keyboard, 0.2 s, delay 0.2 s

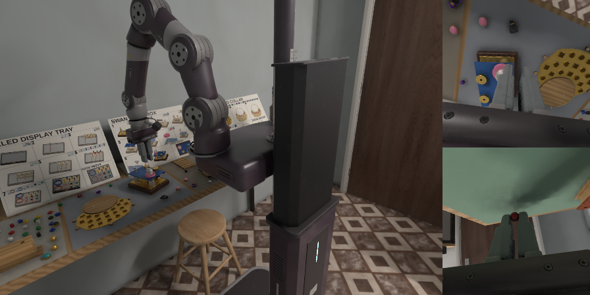R 462 466 1365, 59 69 42, -57 -1 82, 11. L -307 324 781, 1 100 0, -66 0 -75, 13. Base. Camera 497, -3 36 93, 100 7 0

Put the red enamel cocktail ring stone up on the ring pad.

R> a37 r6 s24 k3 j7 x11
